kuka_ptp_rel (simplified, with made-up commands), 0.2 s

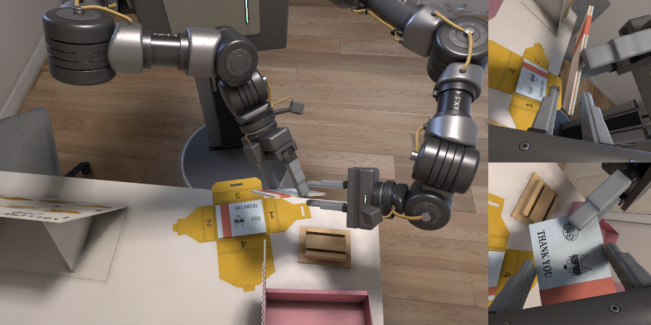R joints 113 -5 -103 103 -63 -26 -109, 551 112 213, 63 32 -71, 54 47 70, 87. L joints 93 34 -101 67 -55 72 -114, 567 163 200, -38 -85 -37, -83 12 55, 26. Torso joints 674. Base. Camera 902 29 905, -52 0 -86, 10 99 -5

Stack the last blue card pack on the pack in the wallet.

R: GRIP(85.0)
L: PTP_REL {A1 0.17, A2 -0.02, A3 -0.18, A4 -0.12, A5 -0.01, A6 0.19, A7 -0.04}
